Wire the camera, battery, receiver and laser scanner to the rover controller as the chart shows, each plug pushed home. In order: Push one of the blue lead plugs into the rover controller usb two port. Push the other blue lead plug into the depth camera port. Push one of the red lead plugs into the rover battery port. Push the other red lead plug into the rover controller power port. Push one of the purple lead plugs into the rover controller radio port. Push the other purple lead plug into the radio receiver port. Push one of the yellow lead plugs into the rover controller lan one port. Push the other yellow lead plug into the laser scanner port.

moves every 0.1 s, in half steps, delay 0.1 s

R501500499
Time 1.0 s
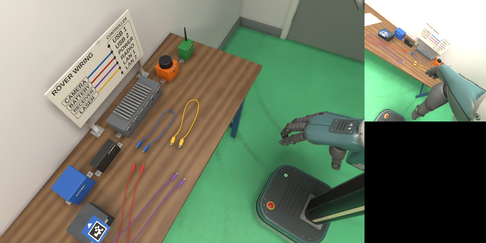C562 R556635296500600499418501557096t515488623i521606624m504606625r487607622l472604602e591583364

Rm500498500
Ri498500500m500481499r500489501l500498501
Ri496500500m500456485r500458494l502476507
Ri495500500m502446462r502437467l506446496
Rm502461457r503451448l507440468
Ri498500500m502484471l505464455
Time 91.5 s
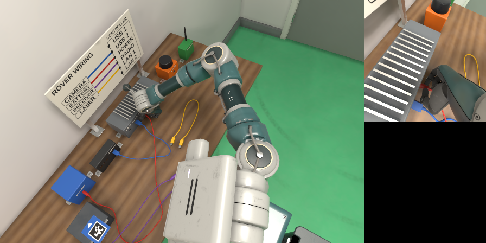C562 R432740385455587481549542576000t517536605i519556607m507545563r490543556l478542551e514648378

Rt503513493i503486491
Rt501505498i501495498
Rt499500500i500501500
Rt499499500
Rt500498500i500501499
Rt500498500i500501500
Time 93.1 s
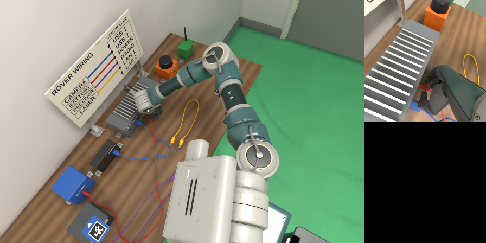C562 R433740384455587481549542576010t517529606i518565608m507543574r490540566l479539559e515648378

R518464501504500498500
R521454498514500494500
R521454489526500486500
R516452480536500482500
R516452474542504479500
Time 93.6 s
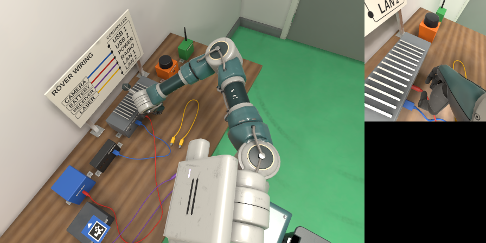C562 R437732385459591490551532580010t517529606i518565608m507543574r490540566l479539559e517644378

R520462464536512479500e444476486
R524476451526522484500t500499500i499502500e437482482
R529494428515538490500e433504481
R531508408508552494500t500499500i500501500
R532518398503560497500
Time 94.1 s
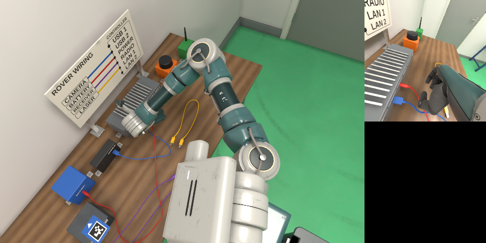C562 R444724372476595522570501572012t517528606i517567608m507543574r490540566l479539559e503639375

R532522396499562499500
R533522394499562499500
R533520394499564499500
R532520393499564499500e447514472
R532522393497564497500e454508473
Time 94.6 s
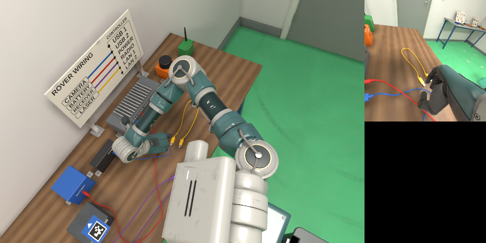C562 R453729346492594532597500523012t517528606i517567608m507543574r490540566l479539559e488649369

R530520394499564499500e471528481
R532520396497562500500e484540488
R533520397497562500500
R532520396497562500500
R529518401499560499500
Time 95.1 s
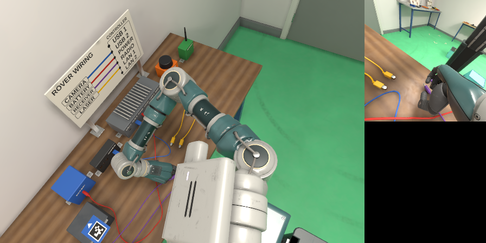C562 R461734322508594532596501473012t517528606i517567608m507543574r490540566l479539559e480656364

R527516413499554499500e507540498
R519512433497542500500e513538501
R514508453497528500500
R508504474497514500500
hold
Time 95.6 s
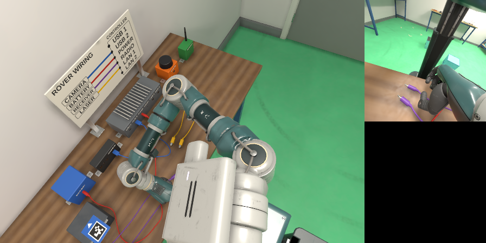C562 R468737302521594525576500435012t517528606i517567608m507543574r490540566l479539559e481664363

R500502497500502500500
hold
R503502500
R512510508504500507500
R520522519510500512500
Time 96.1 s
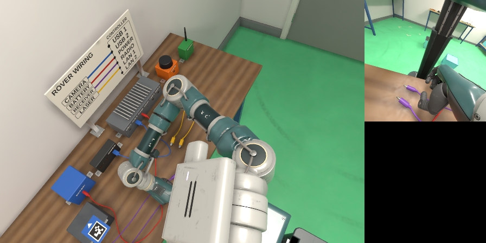C562 R468738302521595525576501434012t517528606i517567608m507543574r490540566l479539559e482665363

R523528522512500514500
R520528519510498512500
R512526511507498507500
R504524504503500503500
R501524499
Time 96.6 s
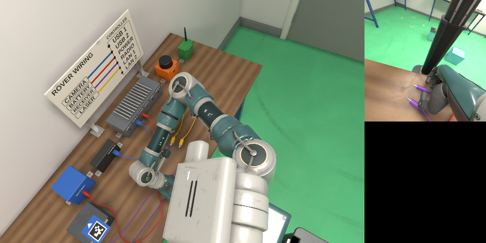C562 R472744307512594533575513436012t517528606i517567608m507543574r490540566l479539559e486665366

R501522499
hold
R501504499
R500502497501500501500
hold
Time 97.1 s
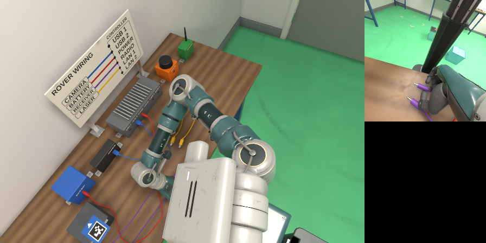C562 R472749307511594533575513436012t517528606i518566607m507543574r490540566l479539559e486668365

Ri499501501
hold
R500504500i499502501
hold
R499506499
Ri499502502
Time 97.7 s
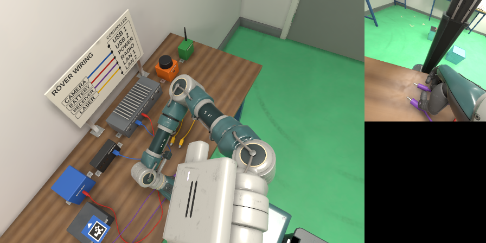C562 R472749307511594533575514436012t517528606i518566607m507543574r490540566l479539559e486668365

Rt500499500
hold
Ri499503503
hold
Rt500501500i499501502
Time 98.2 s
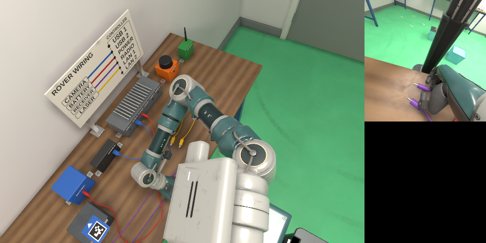C562 R472749307511594533575514436013t517527606i518566607m507543574r490540566l479539559e486668365

Rt500505500i500496501
hold
Rt500504500i500496501
Rt500503500i500496501
Ri500496501
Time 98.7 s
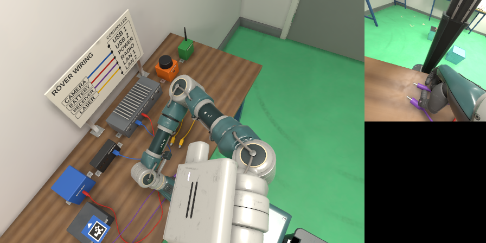C562 R472749307511594533575514436006t518531606i518562607m507543574r490540566l479539559e486668365

Rt500502500i500496501
Rt500503500i500496501
Rt500499500i500498501
Rt500500499i500499500
Rt500503498i500498499m500500497r500500497l500500498
